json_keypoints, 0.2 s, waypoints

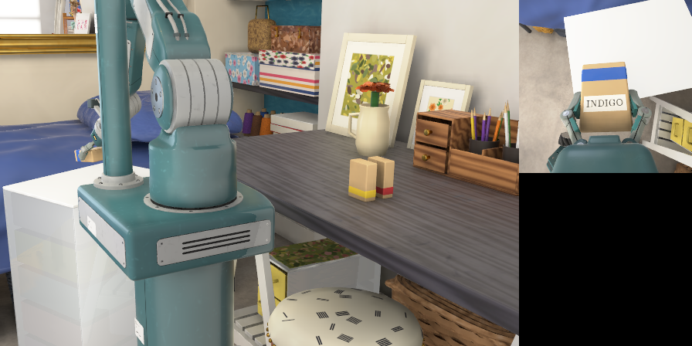R 24 629 788, -19 68 -71, 96 27 0, 58. Base. Camera -381 -885 1126, 50 83 -25, 86 -51 1
{"arm": {"points": [47.1, 547.7, 873.0, -13.3, 618.3, 787.6, 61.8, 639.6, 787.8]}, "base": [0.0, 0.0, 0.000]}

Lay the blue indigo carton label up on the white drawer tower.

{"arm": {"points": [33.7, 582.6, 845.9, -32.0, 657.3, 770.5, 32.3, 681.2, 769.4]}, "base": [-0.1, 0.0, 0.000]}
